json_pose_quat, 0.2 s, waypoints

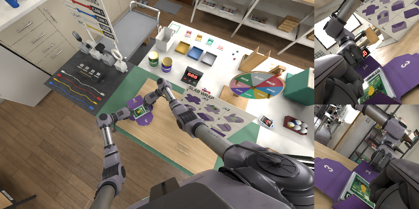R 490 -45 37, -7 42 -91, -17 89 42, 10, tips 15 17 108, 22 42 64, 5 43 74, -11 40 66, -27 37 60. L 466 89 39, 8 -41 -91, -16 89 -42, 11, tips 15 -17 109, 22 -42 63, 5 -43 74, -11 -40 66, -27 -38 60. Base. Camera 210 -19 847, 31 -12 -94, -36 -93 0
{"right": {"position": [0.490, -0.045, 0.037], "rotation": [0.018, 0.090, -0.972, -0.216], "gripper": 0.010, "thumb": [0.015, 0.017, 0.108], "index": [0.022, 0.042, 0.064], "middle": [0.005, 0.043, 0.074], "ring": [-0.011, 0.040, 0.066], "little": [-0.027, 0.037, 0.060]}, "left": {"position": [0.466, 0.089, 0.039], "rotation": [0.022, -0.089, 0.972, -0.215], "gripper": 0.011, "thumb": [0.015, -0.017, 0.109], "index": [0.022, -0.042, 0.063], "middle": [0.005, -0.043, 0.074], "ring": [-0.011, -0.040, 0.066], "little": [-0.027, -0.038, 0.060]}, "base": [0.000, 0.000, 0.000]}

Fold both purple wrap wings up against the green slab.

{"right": {"position": [0.488, -0.035, 0.046], "rotation": [0.021, 0.089, -0.970, -0.226], "thumb": [0.015, 0.018, 0.108], "index": [0.021, 0.042, 0.063], "middle": [0.005, 0.043, 0.073], "little": [-0.027, 0.038, 0.059]}, "left": {"position": [0.466, 0.079, 0.047], "rotation": [0.020, -0.090, 0.970, -0.226], "thumb": [0.016, -0.017, 0.109], "index": [0.021, -0.042, 0.064], "middle": [0.005, -0.043, 0.075], "ring": [-0.011, -0.040, 0.067]}}
